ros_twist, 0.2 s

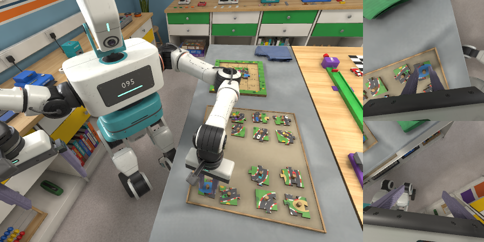R 341 -319 195, 0 0 -100, 0 -100 0, 128. L 532 47 29, 0 0 -100, -88 -47 0, 32. Base. Camera 726 -144 628, -60 36 -71, 58 81 -8

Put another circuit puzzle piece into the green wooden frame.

right_twist: {linear: {x: 0.000, y: 0.000, z: 0.000}, angular: {x: 0.00, y: 0.00, z: 0.00}}
right_gripper: {position: 0.128}
left_twist: {linear: {x: 0.000, y: 0.000, z: 0.000}, angular: {x: 0.00, y: 0.00, z: 0.00}}
left_gripper: {position: 0.000}
cmd_vel: {linear: {x: 0.000, y: 0.000}, angular: {z: 0.00}}
